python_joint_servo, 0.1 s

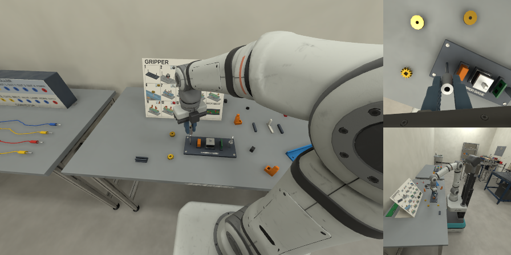R joints -31 -3 118 0 64 2, 376 192 115, 0 0 -100, 50 -87 0, 17. Torso joints 328. Base. Camera 3 157 524, 68 6 -73, 8 -100 0
arm.servo_j([-0.549, -0.047, 2.066, -0.004, 1.121, 0.027])
arm.gripper.move(0.017)
torso.move(0.328)
base.move(0.000, 0.000, 0.000)

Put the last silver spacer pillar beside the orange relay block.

arm.servo_j([-0.548, -0.040, 2.079, -0.004, 1.101, 0.027])
arm.gripper.move(0.008)
